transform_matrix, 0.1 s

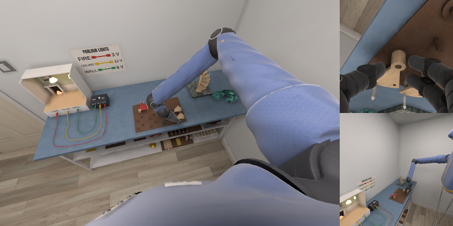R 675 -205 51, 28 -41 -87, 82 57 -1, 32, tips 0 -28 177, 15 27 178, -15 26 179. Base. Head -14 54. Camera 129 -23 934, 56 -14 -82, -25 -97 0
matrix: -0.502 0.819 0.277 0.675 0.707 0.573 -0.414 -0.205 -0.497 -0.012 -0.867 0.051; gripper: 0.032; thumb: 0.000 -0.028 0.177; index: 0.015 0.027 0.178; middle: -0.015 0.026 0.179
base: 0.000 0.000 0.000
head: -0.251 0.948

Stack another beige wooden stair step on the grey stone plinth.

matrix: -0.497 0.820 0.283 0.675 0.711 0.573 -0.408 -0.205 -0.497 -0.001 -0.868 0.036; gripper: 0.011; thumb: 0.000 -0.016 0.177; index: 0.015 0.015 0.178; middle: -0.015 0.017 0.179
